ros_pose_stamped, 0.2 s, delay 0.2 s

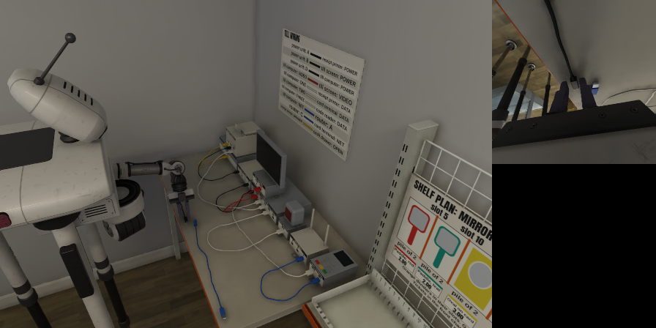R 478 303 822, -2 -42 -91, 100 -7 0, 22. Base. Camera 280 -862 1850, 33 77 -55, 92 -39 0
pose: {position: {x: 0.4778, y: 0.3027, z: 0.8222}, orientation: {x: 0.714, y: 0.666, z: -0.156, w: 0.149}}
gripper: {position: 0.0218}
base: {forward: 0.0000, left: 0.0000, turn_left: 0.000}

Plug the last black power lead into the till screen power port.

pose: {position: {x: 0.4776, y: 0.2995, z: 0.8162}, orientation: {x: 0.714, y: 0.667, z: -0.157, w: 0.147}}
gripper: {position: 0.0000}
base: {forward: -0.0001, left: 0.0000, turn_left: 0.000}
